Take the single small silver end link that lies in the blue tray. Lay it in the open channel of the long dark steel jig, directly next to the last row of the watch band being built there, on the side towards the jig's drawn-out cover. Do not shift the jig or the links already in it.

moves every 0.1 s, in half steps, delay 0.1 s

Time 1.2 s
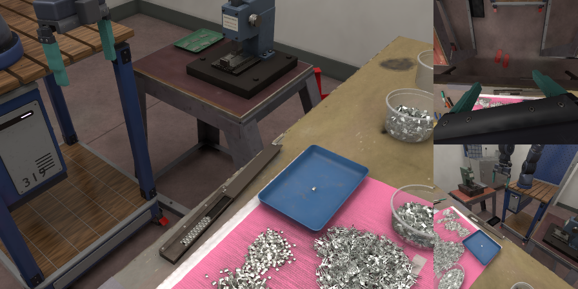C540 R440587407504599489546508589110e393440488

hold
R508500498499494502500
R521502495496486503500
R537506490495472504500
R550508488493462505495
R558510485492454507500
R562510486491452509495
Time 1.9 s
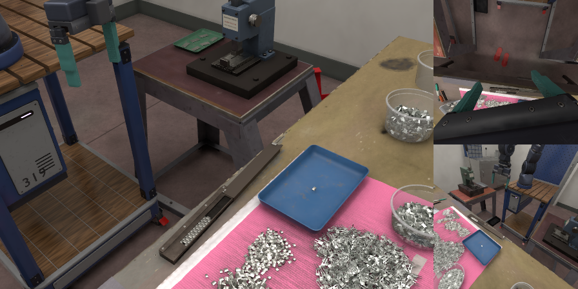C540 R448589405503599486528513595105e398442488

R563510484491452509500
R563510484491452509494
R563510484491450509500
R563510484491450509495
R563510484491450509500
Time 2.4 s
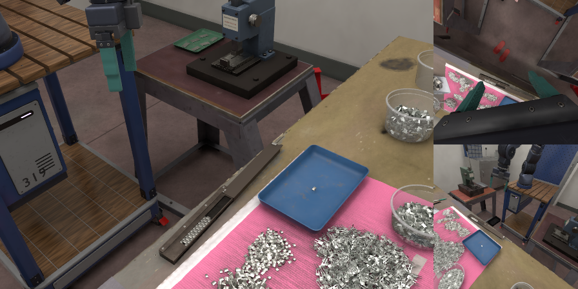C540 R459590402502598481497519598089e407446486

R564510482492450507494
R565510485492450507500
R565510485492452507495
R564510486491452509500
R563510484491452509494
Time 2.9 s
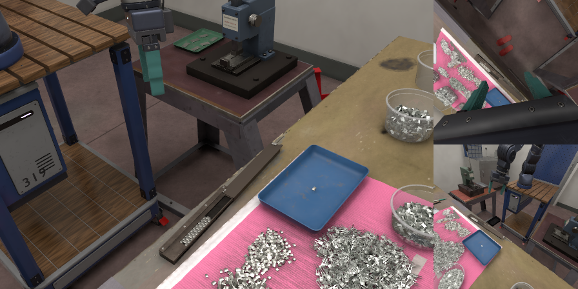C540 R473593399505597476459524588078e413449483

R565510485491450509500
R564508482492450507494
R565510485492450507500
R565510485492450507495
R565510485489450508500
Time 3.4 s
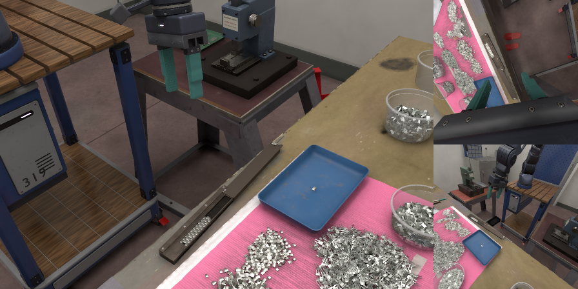C540 R485595396508596472433525569061e419453479

R565510485489450508494
R565510485491452509500
R564510486491452509495
R565510485491452509500
R566510487492450507494
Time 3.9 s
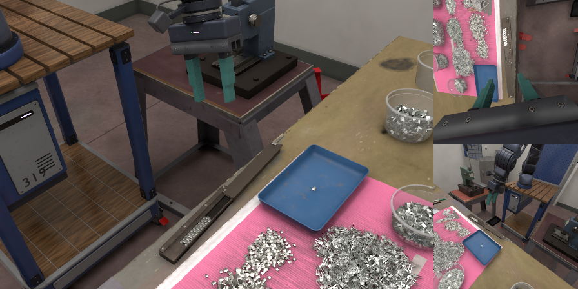C540 R498597393512594469412524540050e424457474

R565508485492450507500
R565508485492450507494
R565510485491450509500
R565510485491450509495
R566510487491450509500
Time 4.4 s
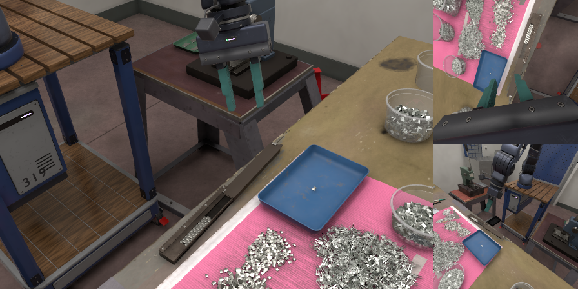C540 R512599390517593469402520505033e428462466

R564512486492452507494
R564514486492452507500
R564514486492450507497
R562518486491450509500
R562518486491450509500
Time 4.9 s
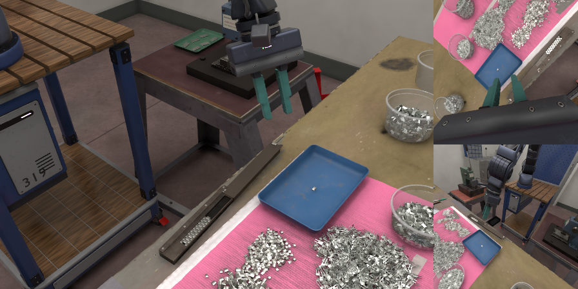C540 R525602388523593470405514470024e432467457

R560522485492450507500
R559526484492450507500
R553532485492452507500
R549540485491452509500
R536540488492456507500
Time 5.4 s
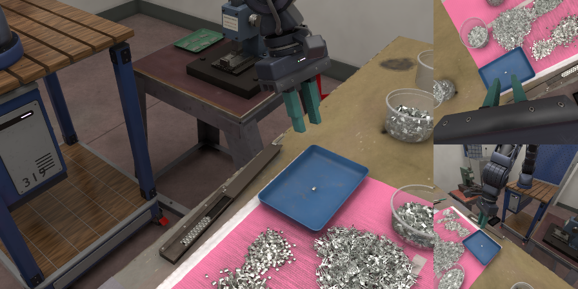C540 R537607385527592473421506439024e436474446

R524536490493460505500
R512524495494472503500
R506516497496484503500
R503508499
R501502498500498500500
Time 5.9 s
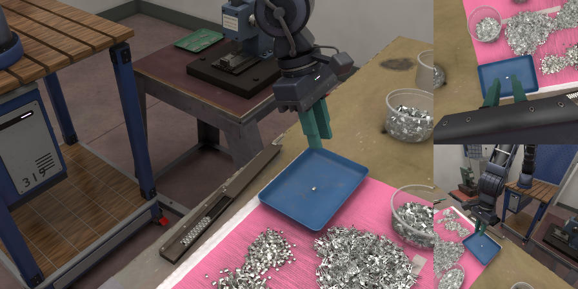C540 R541613383530592475436500423024e437479440

R500500500
hold
hold
R500502500
R502514501
R502528501
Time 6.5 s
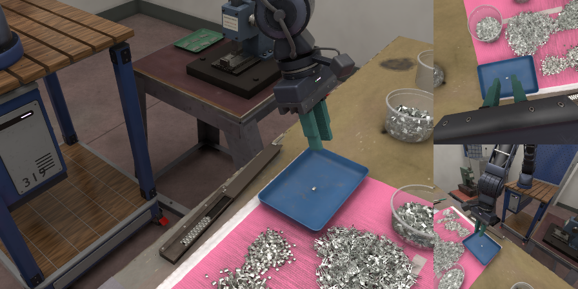C540 R541613383530592475437500423024e437479440

R504544502
R506556501500502500500
R506564501
R506566501
R504568502500502500500
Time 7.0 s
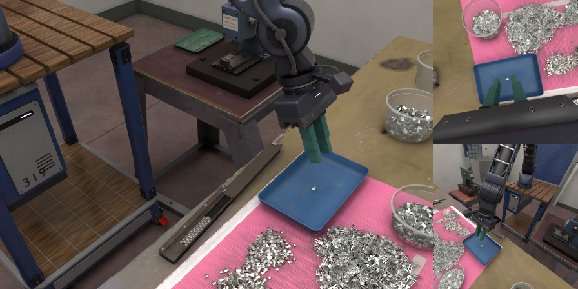C540 R542623383530592475436500423024e443485439

R504566502
R504554502500502500500
R500540500
R500522500
R498514499500502500500
